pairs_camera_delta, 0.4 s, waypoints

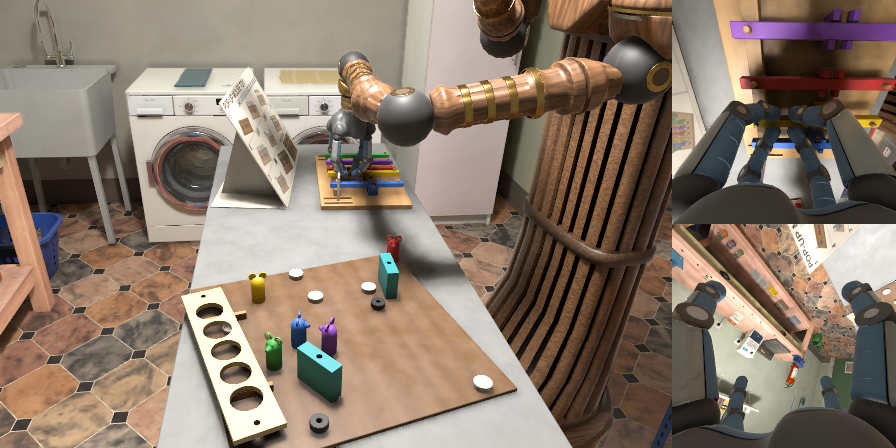R -201 -598 1125, -57 79 22, 26 43 -87, 195, tips 0 -110 179, 109 0 179, 0 109 179, -109 0 179. L 37 -151 1473, -3 89 46, 64 -34 69, 22, tips 0 22 177, 21 1 177, 0 -20 177, -20 0 177. Base. Camera 611, 3 -89 -46

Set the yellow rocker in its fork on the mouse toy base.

R: position x=-1 y=+0 z=+0 rotation rx=+0.2 ry=+0.1 rz=-0.2 middle middle_x=+0 middle_y=+0 middle_z=+0 ring ring_x=+0 ring_y=+0 ring_z=+0 | L: position x=+0 y=+9 z=+5 rotation rx=+0.2 ry=-0.3 rz=-0.5 grip=-15 thumb thumb_x=+0 thumb_y=-8 thumb_z=-4 index index_x=-11 index_y=-7 index_z=-6 middle middle_x=+7 middle_y=+8 middle_z=-4 ring ring_x=+8 ring_y=+7 ring_z=-4 | base forward=+0 left=+0 turn_left=+0.0
